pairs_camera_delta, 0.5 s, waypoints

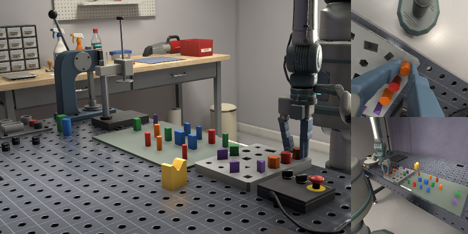R 332 93 1186, 4 97 23, 80 11 -59, 21. Base. Camera 425, -4 -97 -24

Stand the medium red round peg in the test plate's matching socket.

position x=+1 y=+0 z=-1 grip=+15 | base forward=+0 left=+0 turn_left=+0.0
